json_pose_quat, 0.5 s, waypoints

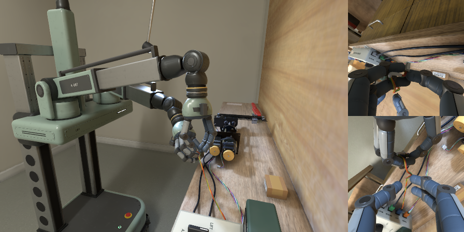R 717 -325 980, 8 -10 -99, 78 63 0, 14, tips 0 -15 145, 12 15 147, -12 16 146. L 706 -296 920, 53 -64 -55, 60 75 -28, 0, tips 0 9 129, 12 -9 131, -12 1 129. Camera 813 -854 1224, -30 92 -27, 95 31 0
{"right": {"position": [0.717, -0.325, 0.980], "rotation": [0.056, 0.430, 0.901, -0.028], "gripper": 0.014, "thumb": [0.000, -0.015, 0.145], "index": [0.012, 0.015, 0.147], "middle": [-0.012, 0.016, 0.146]}, "left": {"position": [0.706, -0.296, 0.920], "rotation": [0.386, 0.230, 0.851, -0.272], "gripper": 0.000, "thumb": [0.000, 0.009, 0.129], "index": [0.012, -0.009, 0.131], "middle": [-0.012, 0.001, 0.129]}}

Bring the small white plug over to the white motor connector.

{"right": {"position": [0.743, -0.314, 0.969], "rotation": [0.088, 0.554, 0.826, 0.066], "gripper": 0.011, "thumb": [0.000, -0.014, 0.145], "index": [0.012, 0.014, 0.146], "middle": [-0.012, 0.015, 0.146]}, "left": {"position": [0.695, -0.294, 0.913], "rotation": [0.448, 0.322, 0.821, -0.150], "thumb": [0.000, 0.003, 0.125], "index": [0.012, -0.001, 0.127], "middle": [-0.012, 0.003, 0.127]}}
